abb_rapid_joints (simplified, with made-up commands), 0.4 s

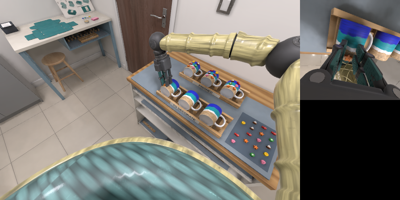R joints 101 -4 76 85 106 98 -80, 624 230 916, -9 -37 -93, -22 -90 38, 24. Torso joints 598. Base. Camera 114 38 1438, 52 31 -80, 52 -86 0
MoveAbsJ [101.0,-3.9,75.9,85.3,106.4,98.2,-80.2], v10, fine, tool0;
g_MoveTo 24.3;
Set_torso [597.8];
Set_base [0.0,0.0,0.0];

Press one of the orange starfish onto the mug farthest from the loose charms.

MoveAbsJ [101.7,-4.3,76.5,84.4,107.1,98.9,-80.6], v40, fine, tool0;
g_MoveTo 0.3;
Set_base [-0.1,0.0,0.0];
